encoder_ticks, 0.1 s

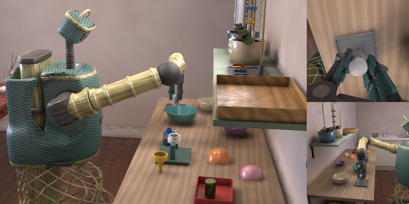R joints 110 -5 87 88 -70 -86 -149, 573 339 73, 0 0 -100, 88 -48 0, 36. Torso joints 443. Camera 662 -2054 758, -9 95 -29, 100 9 0
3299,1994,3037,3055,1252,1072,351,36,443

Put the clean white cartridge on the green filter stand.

3316,2000,3057,3048,1268,1049,352,33,444
